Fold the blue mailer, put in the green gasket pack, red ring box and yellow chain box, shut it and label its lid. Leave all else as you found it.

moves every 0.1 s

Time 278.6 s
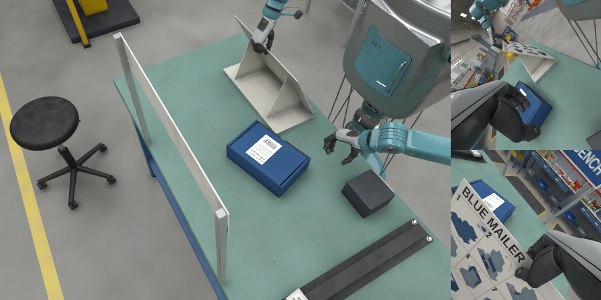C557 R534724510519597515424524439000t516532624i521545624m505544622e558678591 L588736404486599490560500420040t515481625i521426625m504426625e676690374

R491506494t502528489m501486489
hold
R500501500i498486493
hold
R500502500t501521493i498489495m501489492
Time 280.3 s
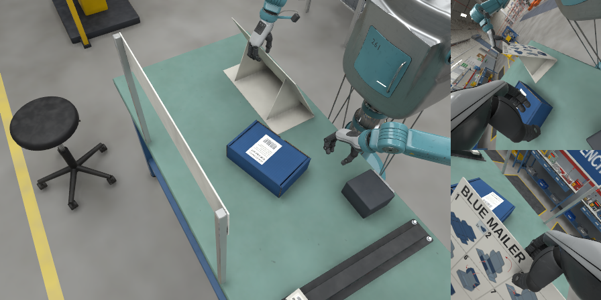C557 R533725509519597515424524440029t515523624i521568625m504567625e557679589 L588736404486599490560500420040t515481625i521426625m504426625e676690374

Rm500501500
hold
hold
R494490498
R489480496
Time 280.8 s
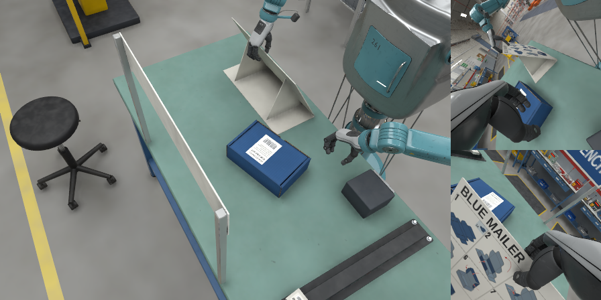C557 R532724509519597515424524439026t515526624i521567625m504567625e556678588 L588736404486599490560500420040t515481625i521426625m504426625e676690374

R487475494
R487475494e496487491
R488473494
R489471495
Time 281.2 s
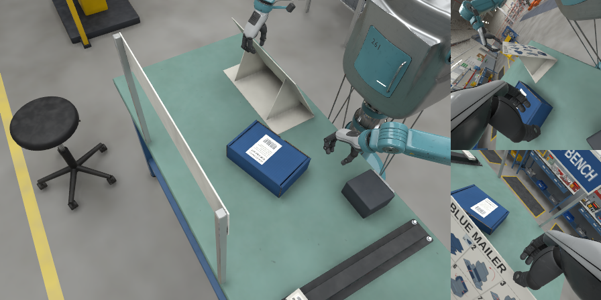C557 R527713507519597515424524439026t515526624i521567625m504567625e554673584 L588736404486598490560500420040t515481625i521426625m504426625e676690375

R490470495
R491472495
R495483497
R498494499
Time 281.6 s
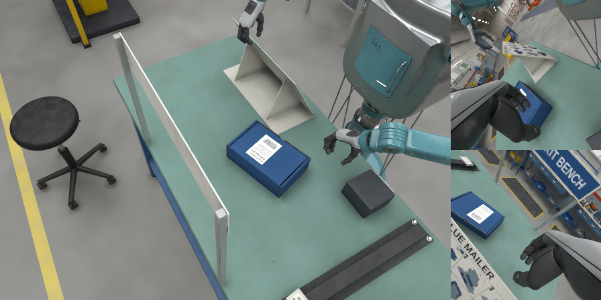C557 R523702505519597515424524439026t515526624i521567625m504567625e553669580 L588736404486599490560500420040t515481625i521426625m504426625e676690375

hold
hold
hold
hold
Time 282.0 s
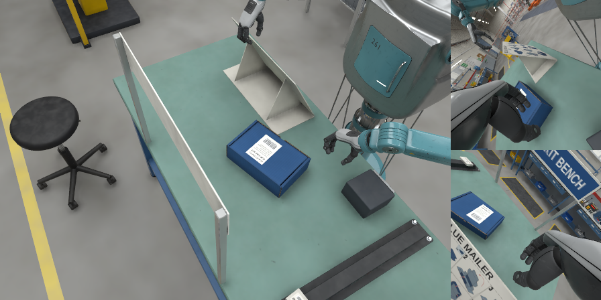C557 R523702505519597515424524439026t515526624i521567625m504567625e553669580 L588736404486599490560500420040t515481625i521426625m504426625e676690375

R500500500
hold
hold
hold
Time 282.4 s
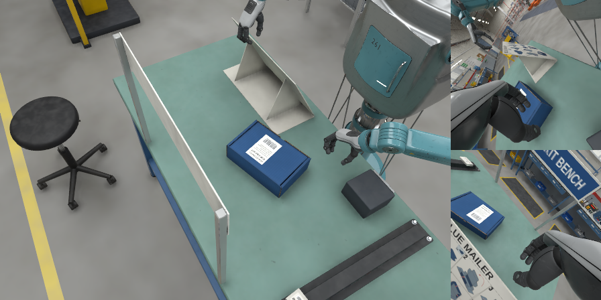C557 R523702505519597515424524439026t515526624i521567625m504567625e553669580 L588736404486599490560500420040t515481625i521426625m504426625e676690375

done
